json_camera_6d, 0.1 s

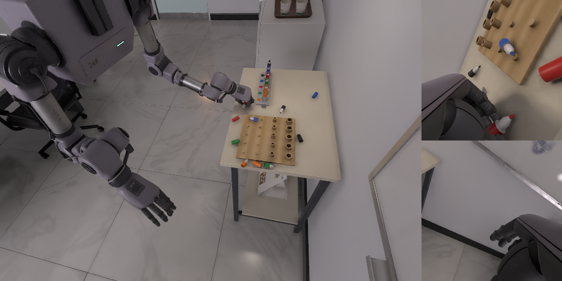R -171 191 699, 10 63 77, 88 31 -36, 96, tips 15 -12 123, 26 105 124, 5 106 125, -16 106 122, -40 102 103. L 185 -200 1219, 26 23 94, -93 -22 31, 17, tips 15 -30 125, 22 -62 126, 5 -62 126, -11 -40 66, -27 -38 60. Base. Camera 849, -10 -63 -77
{"right": {"position": [-0.171, 0.191, 0.699], "rotation": [0.466, -0.711, 0.527, 0.879, 0.306, -0.364], "gripper": 0.096, "thumb": [0.015, -0.012, 0.123], "index": [0.026, 0.105, 0.124], "middle": [0.005, 0.106, 0.125], "ring": [-0.016, 0.106, 0.122], "little": [-0.040, 0.102, 0.103]}, "left": {"position": [0.185, -0.200, 1.219], "rotation": [-0.275, 0.949, -0.156, -0.926, -0.218, 0.307], "gripper": 0.017, "thumb": [0.015, -0.030, 0.125], "index": [0.022, -0.062, 0.126], "middle": [0.005, -0.062, 0.126], "ring": [-0.011, -0.040, 0.066], "little": [-0.027, -0.038, 0.060]}, "base": [0.000, 0.000, 0.000]}

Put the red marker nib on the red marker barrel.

{"right": {"position": [-0.171, 0.191, 0.699], "rotation": [0.466, -0.711, 0.527, 0.879, 0.306, -0.364], "gripper": 0.096, "thumb": [0.015, -0.012, 0.123], "index": [0.026, 0.105, 0.124], "middle": [0.005, 0.106, 0.125], "ring": [-0.016, 0.106, 0.122], "little": [-0.040, 0.102, 0.103]}, "left": {"position": [0.185, -0.199, 1.220], "rotation": [-0.276, 0.949, -0.155, -0.927, -0.219, 0.305], "gripper": 0.001, "thumb": [0.016, -0.042, 0.121], "index": [0.022, -0.056, 0.123], "middle": [0.005, -0.059, 0.124], "ring": [-0.011, -0.040, 0.063], "little": [-0.027, -0.038, 0.057]}, "base": [0.000, 0.000, 0.000]}
